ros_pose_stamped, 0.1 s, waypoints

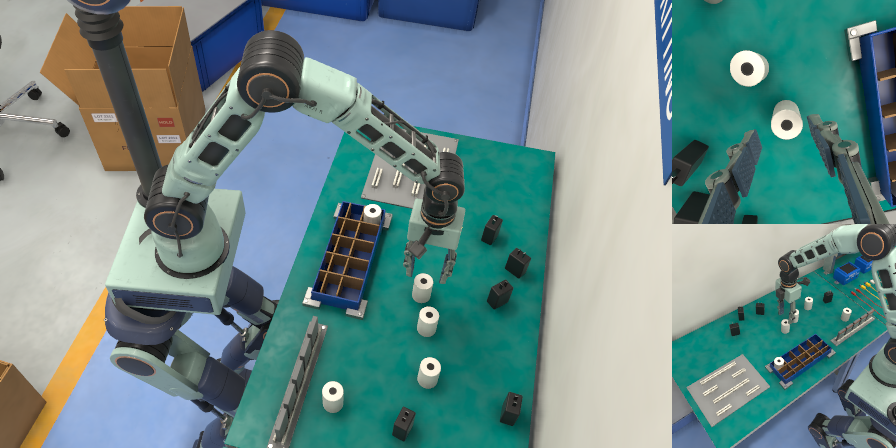R 509 26 903, 0 0 -100, -99 16 0, 56. Base. Camera 405 -733 2000, -7 61 -79, 99 11 0
pose: {position: {x: 0.5090, y: 0.0261, z: 0.9028}, orientation: {x: -0.646, y: 0.763, z: -0.001, w: 0.002}}
gripper: {position: 0.0565}
base: {forward: 0.0000, left: 0.0000, turn_left: 0.000}

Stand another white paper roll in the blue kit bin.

pose: {position: {x: 0.5069, y: 0.0279, z: 0.8922}, orientation: {x: -0.650, y: 0.760, z: -0.001, w: 0.002}}
base: {forward: 0.0005, left: 0.0005, turn_left: 0.000}
